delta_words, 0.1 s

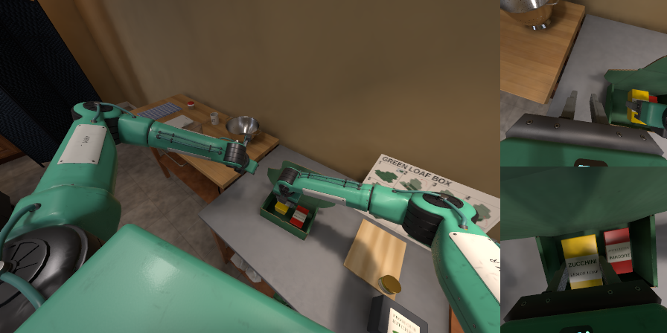R 165 678 436, 11 98 17, 84 0 -55, 57. L -4 538 523, 23 82 52, 85 9 -52, 26. Base. Head 24 45. Camera 774, 0 71 70, 100 0 0

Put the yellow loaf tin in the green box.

R right 1 down 37 tipaway 0 close 3 L left 1 near 1 B500500500
